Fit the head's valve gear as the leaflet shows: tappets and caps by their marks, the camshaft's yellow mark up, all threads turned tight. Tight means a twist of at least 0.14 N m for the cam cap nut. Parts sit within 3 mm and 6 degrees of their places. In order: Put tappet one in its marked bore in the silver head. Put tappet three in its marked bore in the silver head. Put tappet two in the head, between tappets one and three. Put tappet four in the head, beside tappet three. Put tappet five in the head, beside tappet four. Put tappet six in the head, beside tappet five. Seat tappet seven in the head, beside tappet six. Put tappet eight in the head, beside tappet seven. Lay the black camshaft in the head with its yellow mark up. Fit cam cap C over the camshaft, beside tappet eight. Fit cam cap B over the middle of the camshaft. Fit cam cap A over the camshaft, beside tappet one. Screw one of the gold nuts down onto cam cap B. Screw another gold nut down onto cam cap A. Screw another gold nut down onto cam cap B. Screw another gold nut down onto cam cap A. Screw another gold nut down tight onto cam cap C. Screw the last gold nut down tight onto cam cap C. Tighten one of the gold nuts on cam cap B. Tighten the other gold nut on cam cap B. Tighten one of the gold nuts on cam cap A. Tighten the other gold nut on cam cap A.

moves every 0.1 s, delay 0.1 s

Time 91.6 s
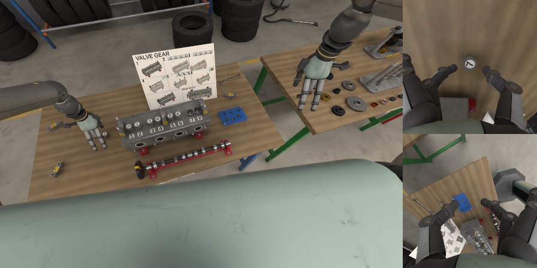C564 R595617360500600500496500400041t500469645i523602629m500529647r477602629e628529297 L367682344500600500469500595048t500534645i523398629m500468646r477398629e374561287

L500514499
L501512499
L501507498
hold
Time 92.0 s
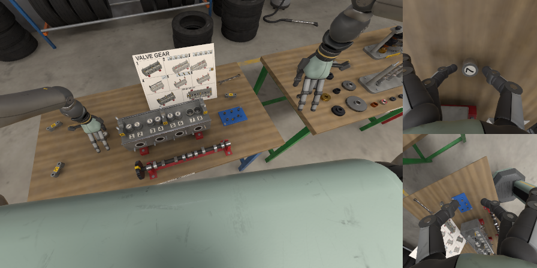C564 R595617360500600500496500400041t500469645i523603629m500529647r477602629e628529297 L367688344500600500470500595048t500534645i523398629m500468646r477398629e377565288

hold
Lt500498500m500501500
Lt500495500m500505500
Lt500492500m500508500
Lt500489500m500511500
Lt500498500m500502500
